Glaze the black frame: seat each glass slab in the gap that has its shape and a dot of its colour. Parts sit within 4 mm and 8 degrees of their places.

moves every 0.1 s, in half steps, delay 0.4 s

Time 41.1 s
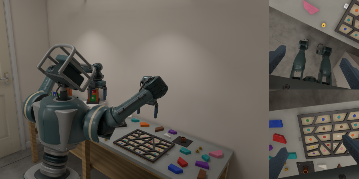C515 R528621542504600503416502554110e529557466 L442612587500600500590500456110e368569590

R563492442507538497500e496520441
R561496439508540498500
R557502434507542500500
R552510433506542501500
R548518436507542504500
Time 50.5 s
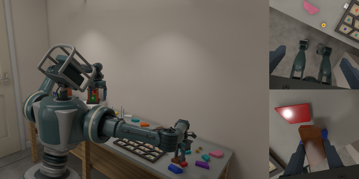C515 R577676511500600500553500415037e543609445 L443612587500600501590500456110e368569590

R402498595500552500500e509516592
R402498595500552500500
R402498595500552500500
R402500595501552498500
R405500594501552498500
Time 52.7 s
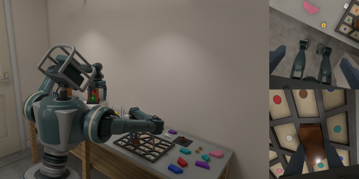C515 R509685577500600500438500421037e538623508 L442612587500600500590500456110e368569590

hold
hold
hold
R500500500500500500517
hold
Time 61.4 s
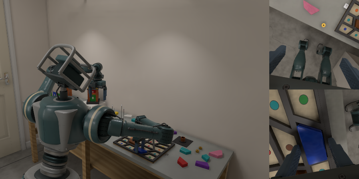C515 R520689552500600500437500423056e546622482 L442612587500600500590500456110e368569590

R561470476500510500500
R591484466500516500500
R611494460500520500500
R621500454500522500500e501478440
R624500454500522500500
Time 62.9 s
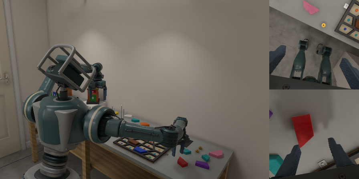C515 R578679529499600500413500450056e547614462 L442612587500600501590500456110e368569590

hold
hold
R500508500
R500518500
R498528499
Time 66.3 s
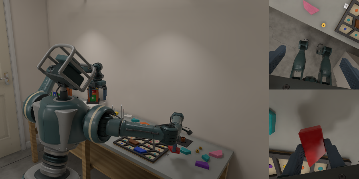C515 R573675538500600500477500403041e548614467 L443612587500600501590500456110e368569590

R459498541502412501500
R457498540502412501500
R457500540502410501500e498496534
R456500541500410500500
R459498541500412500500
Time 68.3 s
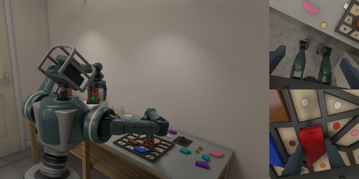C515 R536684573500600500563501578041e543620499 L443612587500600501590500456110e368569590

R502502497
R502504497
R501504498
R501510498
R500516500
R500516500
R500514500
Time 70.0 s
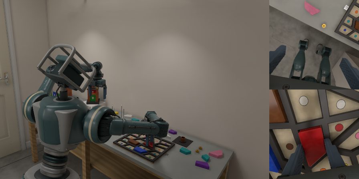C515 R537689572500600500563500578041e542622498 L442609589500600500591500459110e368568590

R535464462500506500500 L477494561500472500500
R539480456499508502500 L486500538500482500500
R538492457499508502500 L493500519502492501500
R526500469500506500500
R515500483
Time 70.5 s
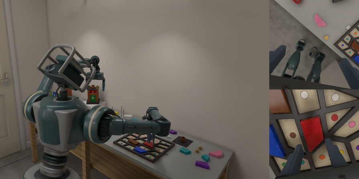C515 R540679569500600500564500577045e544618495 L435602606501600500599499484110e365568590

R506500494 L500500500500500500500
hold
hold
B501499501
B504495504
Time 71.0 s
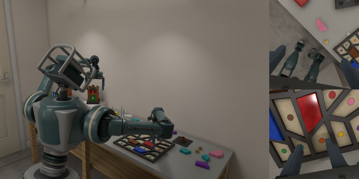C515 R547677561500600500568500573045e547616486 L433602610500600500600500490110e364569590

B507489508
B511482512
B515477516
B519473520
B522469523
B524466525
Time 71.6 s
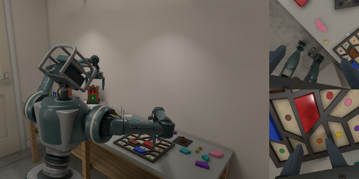C515 R549677563500600500567500574045e549616488 L434602611500600500600500492110e365569590

B525465527
B526464527
B526464527
B525465526
B523467525
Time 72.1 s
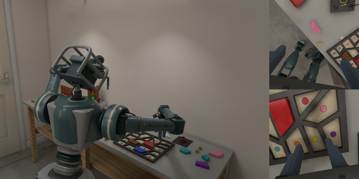C515 R559677574500600500562500578045e566616501 L441602614500600500600500498110e375569589

B521470523
B518474520
B515479516
B511484512
B507489508
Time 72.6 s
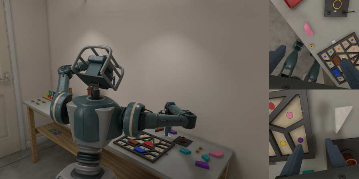C515 R573677593500600500554500584045e586616519 L453602621500600500600500509110e388569589

hold
hold
hold
hold
hold
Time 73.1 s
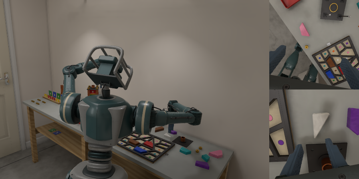C515 R580677604499600500549500587045e597616531 L458602625500600500599500514110e395569589

R505500496500504500522
R512500491500510500500
R529500480500526500500
R549500466500544500500
R571500449500564500500
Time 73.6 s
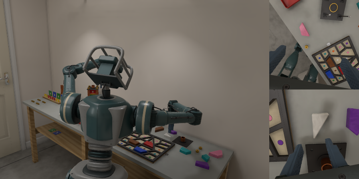C515 R580677604500600500549500587045e597616531 L458602625500600500599500514110e395569589

R587500438500576500500
R595500432500584500500
R598500431500586500500
R598500431498588499500
R598500431498588499500
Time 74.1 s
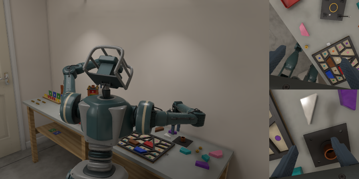C515 R590677597500600500573500568067e600616523 L457602625500600500599500514110e395569589

R598500431498588499500
R601500430501586498500
R600498432501586498500
R598500431498586499500
R593504435498582499500
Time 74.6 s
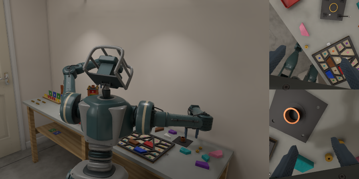C515 R615677579500600500600500497067e604613505 L458602625500600500599500514110e395569589

R585508442500574500500
R569516453501560498500
R549522466499544497500
R529522480498524499500
R512518491500512500500
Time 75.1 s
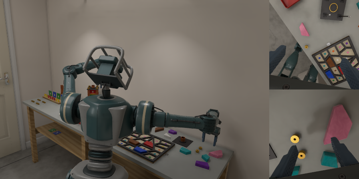C515 R641677561500600500569500428067e604611496 L458602625500600500599500514110e395569589

R504510498
hold
hold
hold
hold
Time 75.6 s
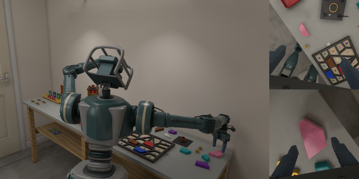C515 R652682552500600500539500408067e604612497 L458602625500600500599500514110e395569589

R502508501498498499500
R502518504
R502530504500498500500
R502534501
R502530501500498500500
R500522500
R500512500
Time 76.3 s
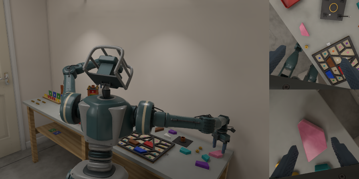C515 R653684553500600500540500408067e604613498 L457602625500600500599500514110e395569589

hold
hold
hold
R500500500500500500460
R500500500500500500460
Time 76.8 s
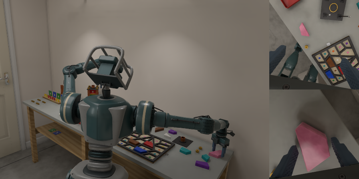C515 R653691553500600500541500409067e604615500 L458602625500600500599500514110e395569589

R500500500500500500460
R500500500500500500460
R500500500500500500490
R500500500500500500490
R500494500500500500490
R497484501
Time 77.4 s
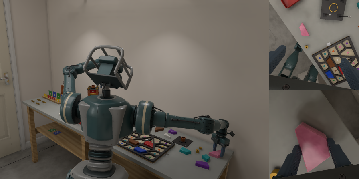C515 R653691553500600500541500409053e604615500 L458602625500600500599500514110e395569589

R490468505500492500500
R474452512502482501500
R446444523502462501500
R417444536500442500500
R392456547500424500500
R377474552499414502500
R371490555501408503500
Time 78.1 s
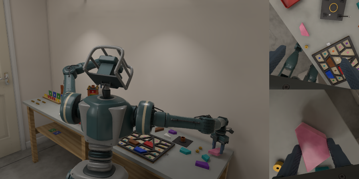C515 R651687554500600500545500410052e604613497 L458602625500600500599500514110e395569589

R367496557501404503500e503502525
R367500557499406502500e502504539
R369498558499406502500
R368500555499406502500
R370498556501406503500
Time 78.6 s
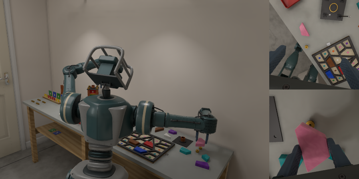C515 R623676566501600500592499460052e604611494 L458602625500600500599500514110e395569589

R370500556501406503500
R370498556499406502500e482514592
R370498556500406500500e474512597
R370498556500406500500e466514599
R371500555501408503500e456510602
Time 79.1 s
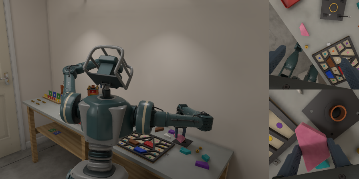C515 R592676580501600500593500536052e603614508 L458602625500600500599500514110e395569589

R375500555499410502500
R384502551500416500500
R399508544502426501500
R424522533502444501500
R451532522500464500500
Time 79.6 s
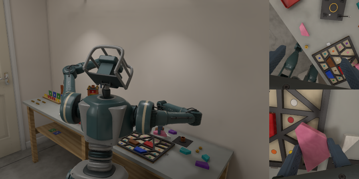C515 R554676596500600500526500597052e596617534 L458602625500600500599500514110e395569589

R474534512500480500500
R490526505
R497516501
hold
hold
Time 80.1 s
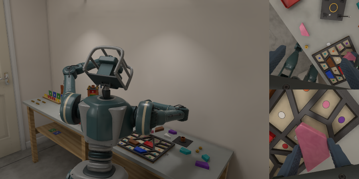C515 R531680606500600500468500595052e582621552 L458602625500600500599500514110e395569589

R500498500
hold
R500500500
R499504502
R499510502
R499514502
R498516499
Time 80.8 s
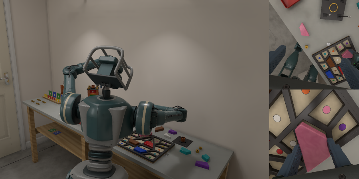C515 R529684607500600500465500593052e581623553 L458602625500600500599500514110e395569589

R500514500
R500510500
hold
hold
R501502498500500500510
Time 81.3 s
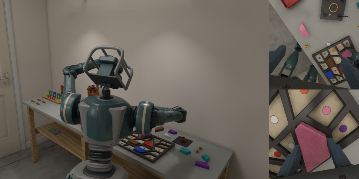C515 R529687607500600500465500594052e580624553 L458602625500600500599500514110e395569589

R501502498500500500504
hold
hold
R500498500
R500490500
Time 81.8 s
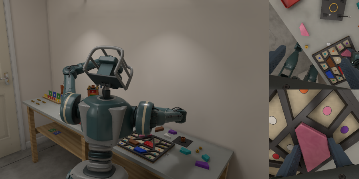C515 R529689607500600500465500594055e580624553 L458602625500600500599500514110e395569589

R500480500
R505468503500502500500
R513460506500506500500
R534462514500518500500
R557470521498528499500
R585484530500540500500
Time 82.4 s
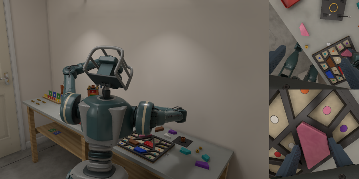C515 R529686607500600500465500594056e581624553 L458602625500600500599500514110e395569589

R602494536500550500500
R613500538500556500500
R615500542500556500500
R615500542501556498500
R613500541501554498500
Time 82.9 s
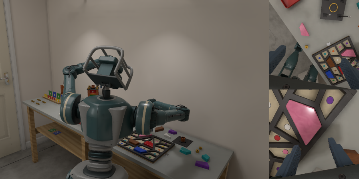C515 R543679612500600500488500599056e584620550 L457602625500600500599500514110e395569589

R607500539501552498500
R599502537501548498500
R578508529501538498500
R556512523503528499500
R533514515501516498500
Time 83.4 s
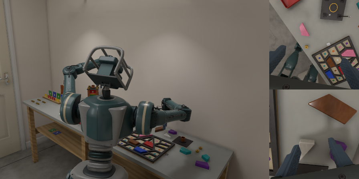C515 R574679622499600499538501593056e586619548 L458602625500600500599500514110e395569589

R516512508501508498500
R505508503
hold
hold
hold
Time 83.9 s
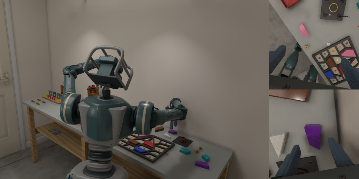C515 R589682628499600499561501579056e581619554 L458602625500600500599500514110e395569589

hold
R498500499500500500491
hold
R499500502500498500500
R499500502
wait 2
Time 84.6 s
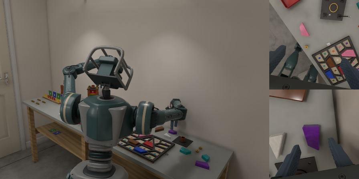C515 R590682628500600500562500579052e581620554 L458602625500600500599500514110e395569589

hold
R498508499500498500500
R498518499
R498530499
R498534499
R500532500
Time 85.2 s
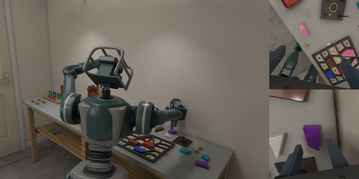C515 R590682628500600500561500579047e580620554 L458602625500600500599500514110e395569589

R500524500
hold
R500504500
R500500500
hold
